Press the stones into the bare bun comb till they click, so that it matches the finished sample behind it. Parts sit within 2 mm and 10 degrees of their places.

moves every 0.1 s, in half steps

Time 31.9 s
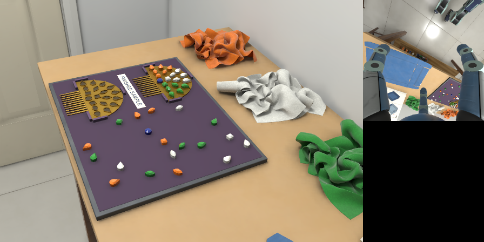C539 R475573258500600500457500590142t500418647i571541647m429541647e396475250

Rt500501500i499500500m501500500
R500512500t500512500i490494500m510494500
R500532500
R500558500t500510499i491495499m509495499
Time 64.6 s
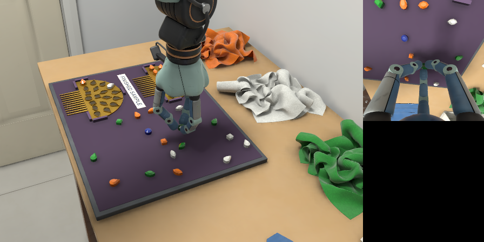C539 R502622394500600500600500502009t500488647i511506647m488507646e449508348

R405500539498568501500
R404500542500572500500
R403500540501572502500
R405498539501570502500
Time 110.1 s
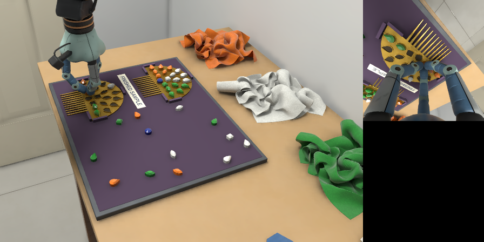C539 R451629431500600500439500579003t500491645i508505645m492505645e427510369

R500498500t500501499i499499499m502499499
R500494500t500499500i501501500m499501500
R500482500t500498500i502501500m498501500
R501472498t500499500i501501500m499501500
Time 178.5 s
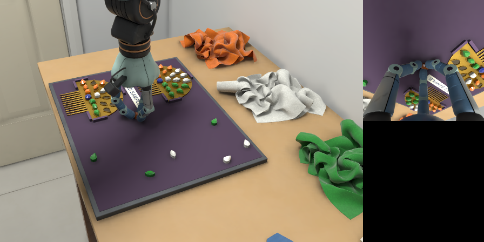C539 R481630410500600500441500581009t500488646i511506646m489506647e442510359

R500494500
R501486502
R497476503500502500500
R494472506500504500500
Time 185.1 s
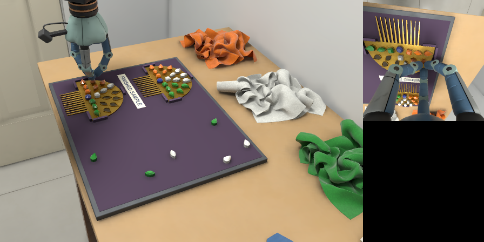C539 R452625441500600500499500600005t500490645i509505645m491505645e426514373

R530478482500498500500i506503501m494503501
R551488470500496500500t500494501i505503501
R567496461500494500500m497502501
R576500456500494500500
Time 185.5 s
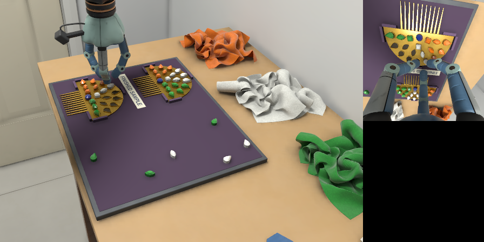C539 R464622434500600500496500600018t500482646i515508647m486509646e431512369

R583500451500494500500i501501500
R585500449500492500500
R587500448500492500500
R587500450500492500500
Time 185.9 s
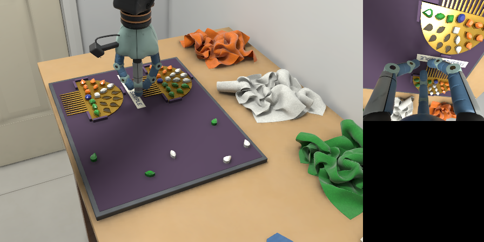C539 R481622424499600500491500600019t500482646i515509646m485509647e439513363

R585500449499492498500
R583502450499494498500
R585502449500494500500
R587500450500492500500
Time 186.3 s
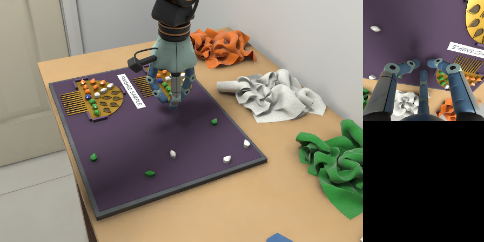C539 R500622413499600500486500599019t500482646i516509647m485509647e448516358

R587500450499492498500
R585502451499494498500
R585500449499494498500
R587500448500492500500
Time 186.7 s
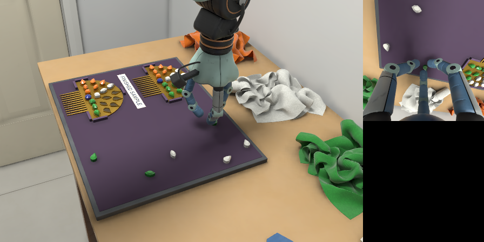C539 R521622400500600500479500598019t500482646i516509647m485509647e457523353

R585500451500492500500
R574502456499494498500
R560504465499496498500
R541504477
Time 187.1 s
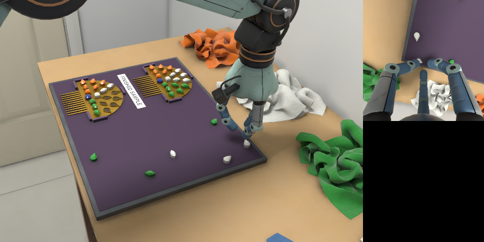C539 R536622391499600500475500597019t500482646i516509647m485509647e465533348

R525502486500498500500
R513500494
R503500497
hold
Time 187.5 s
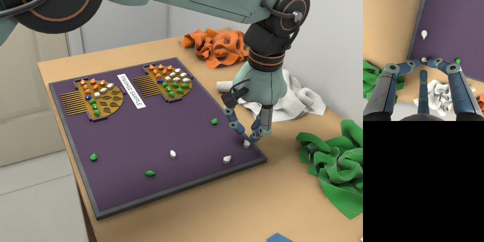C539 R538622390499600500474500597019t500482646i516509647m485509647e467536347

hold
hold
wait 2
R501514502t500502500i497498499m503498499
R499530502
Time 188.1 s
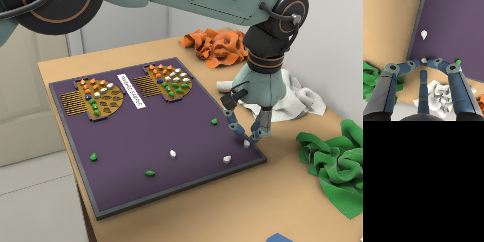C539 R538624390499600500474500597017t500483646i515508646m486508646e467537348

R498534501i498499499
R500526500t500500501i500500501m499500500
R500518500
R500512500t500499500
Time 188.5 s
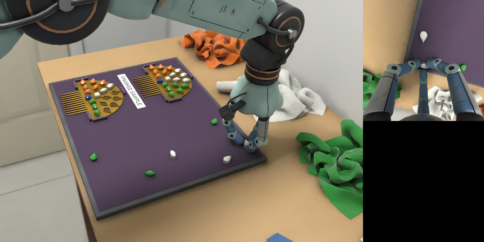C539 R538629390499600500474500597016t500484647i514508647m487508646e467540348

hold
hold
Rt500505500i495497500m504498500
Rt500505500
Rt500505500i495497499
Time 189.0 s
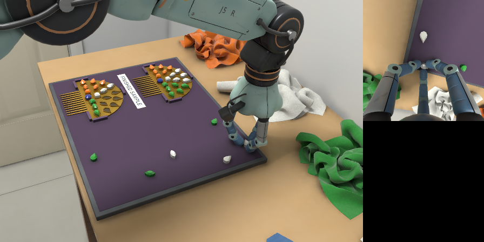C539 R538630390499600500474500597011t500487647i511507647m488507647e467540348

Rt500501500i499499499
Rt500502499i496498498m503499499
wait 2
Rm502498498
hold
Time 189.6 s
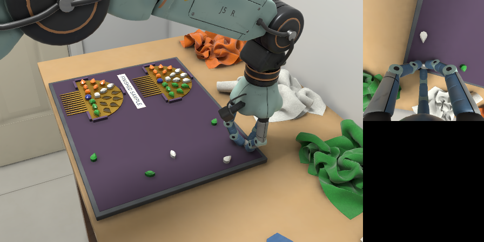C539 R538630390499600500474500597009t500487647i511506647m489506647e467540348

hold
R500494500
R500486500499500498500
R496476501499504498500
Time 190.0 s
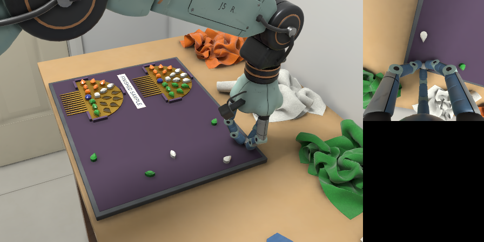C539 R538628390500600500475500597009t500487647i510506647m488506646e467539348

R491472505500512500500
R480472510500518500500
R467476516500524500500
R447484527500536500500
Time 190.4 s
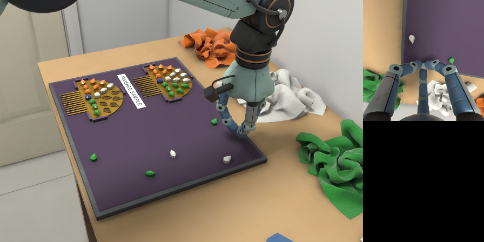C539 R532622393500600500491500600009t500487647i510506647m488506646e464531349

R431494536500548500500
R421498541501556502500
R415500545501562502500
R412500546500564500500
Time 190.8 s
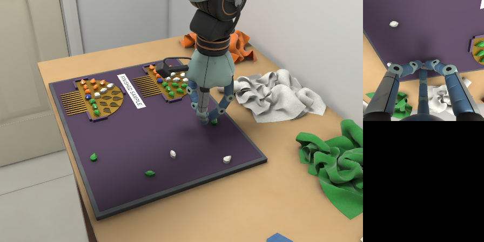C539 R517622401500600500528500596009t500487647i510506647m488506646e456521352

R410498547500564500500t500503499i498498499m503500500
R409498545501562502500
R409500545501562502500
R413500545501564502500
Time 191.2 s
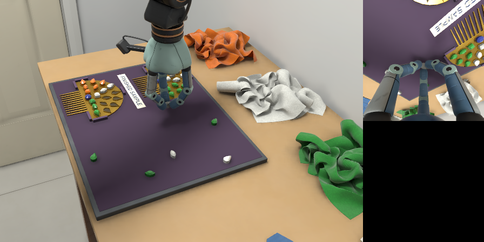C539 R495622412501600500574499568009t500488647i511506647m489507647e446513357

R413500545501564502500t500502499i497498498m503498498
R412500546499562502500
R415500543500560500500
R422508541500556500500
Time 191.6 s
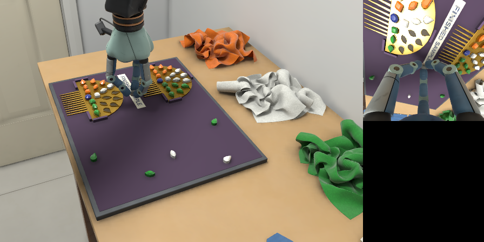C539 R476622422501600500596499527009t500488647i511506647m489507646e438510362

R437516532501546502500
R456520522501532502500
R475516514501520502500
R489510505
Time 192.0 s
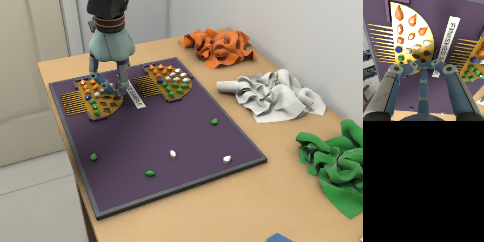C539 R467626426500600500600500506009t500488647i511506647m489507646e434511366

R496504501
hold
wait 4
R500504500
R500510500499500498500
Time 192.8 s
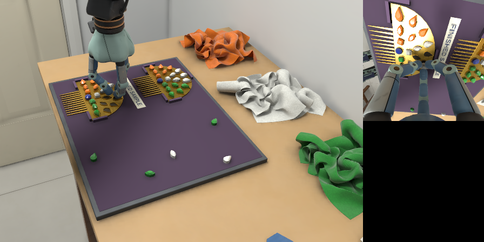C539 R467626426499600500600501506009t500488647i511506647m489507646e434511366

R501510502
R501508502
R500506500
R500504500t500502499i498499499m501498499
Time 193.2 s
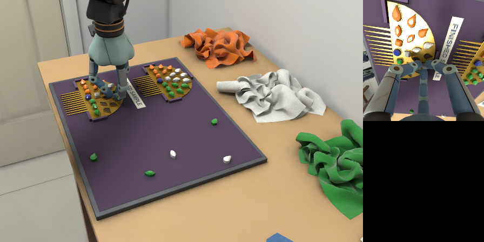C539 R467628427500600499600500506009t500488647i511506647m489507646e434512367

R500502500t500501500i499500500m500499500
R500502500t500499500i501501500m499501500
Rt500497500i503501500m498502500
hold
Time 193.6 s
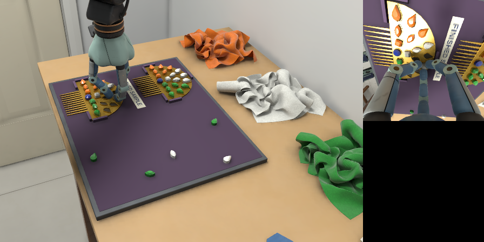C539 R467629426500600500600500506011t500487646i512507647m488507647e434512367

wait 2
Rt500498501
Rm501500500
Rt500497501
hold
R500500500t500497501
R500492500t500497501
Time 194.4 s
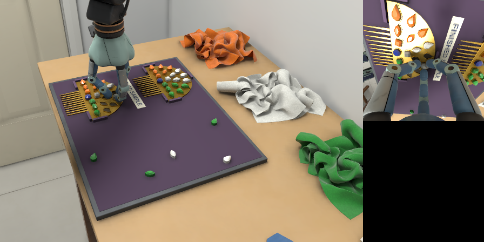C539 R467629426500600500600500506014t500485646i514507647m487508647e434512367

R500484500t500504501i495497500m504497500
R500486500t500506500
R500494500t500507499i495497499m504497500
Rt500507499i494497499m504497500
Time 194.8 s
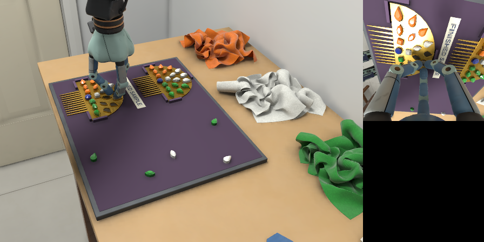C539 R467626426500600500600500506006t500489647i509505647m491506647e434511366

Rt500501500i499500500m501499500
R500502500
R500506500
R500510500
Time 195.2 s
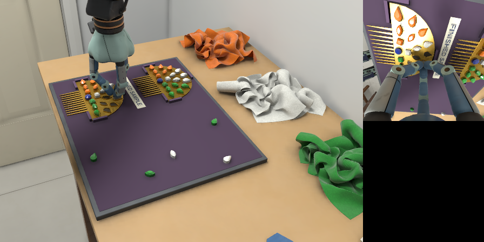C539 R467627426500600500600500506003t500490647i508505647m492505647e434511366

R500512500
R500514500
R500518500
R500520500t500500499
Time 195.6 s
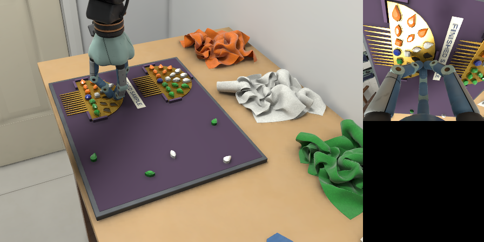C539 R467628427500600500600500506003t500490647i508504646m492504646e434512367

R500522500
R500524500m499501501
R500526500t500501500
Rt500503499i496498498m504499499
Rt500505498i494497497m506497497
R500526500
hold
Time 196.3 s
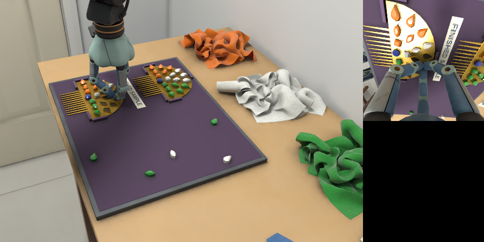C539 R467629427500600500600500506002t500490645i507504645m492504645e435513367

R499524498
R499512498
R500502500t500503499i496498498m505498499
R500498500t500501499i498499499m501499499
R500494500t500499500i501500500m499500500
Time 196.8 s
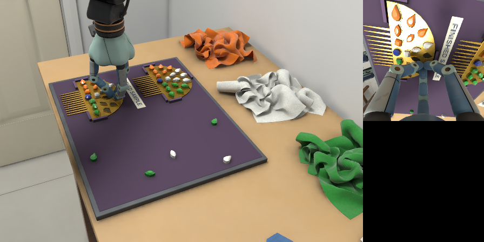C539 R467628427500600500600500506002t500490646i508504645m492504646e434512367

R500482500t500497500i502501500m498501500
R501472498500498500500t500499500i501500500m499500500
R509472487500490500500t500494500i506504500m495503500
R521480473500478500500t500494501i506504501m495504501
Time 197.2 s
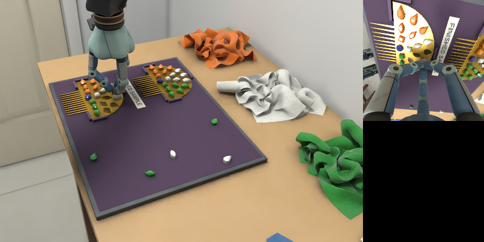C539 R468623425500600500600500509007t500488645i509505645m490505645e434509364

R536490453500462500500i506504501m495504501
R546496438500450500500
R553498427500442500500
R556500424500438500500
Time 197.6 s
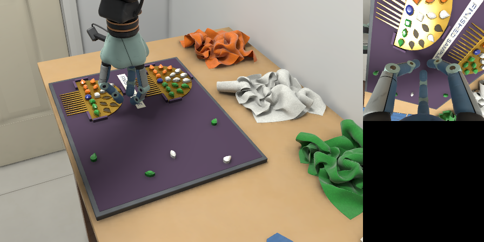C539 R478622413500600500590500544018t500483646i515509646m485508646e438505357

R558500422500438500500
R559500421500436500500
R559500421498436501500
R556500424498438501500
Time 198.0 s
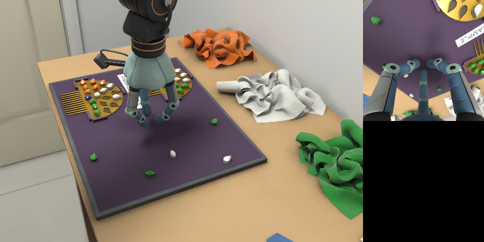C539 R491622395500600501560500580019t500482647i515509646m485508646e444503349

R550502432499444498500
R543502443499452498500
R529502460498468501500
R516502476498482501500
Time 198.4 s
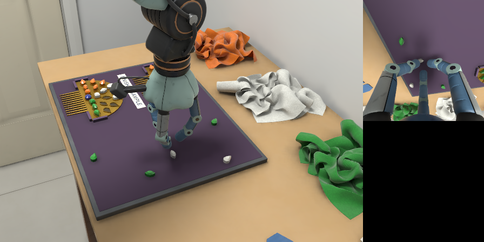C539 R500622383500600500528500596019t500482647i515509646m485508646e448503343

R505502490499492498500
R501502498
hold
R501500502500500500500
hold
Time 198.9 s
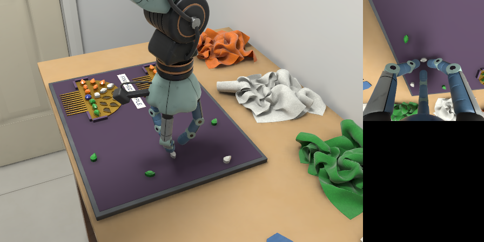C539 R501622381500600500525500597019t500482647i515509646m485508646e448503342

hold
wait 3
R500514500500496500500t500502499i497499499m502499499
R500528500500492500500
R500532500500494500500i498499499
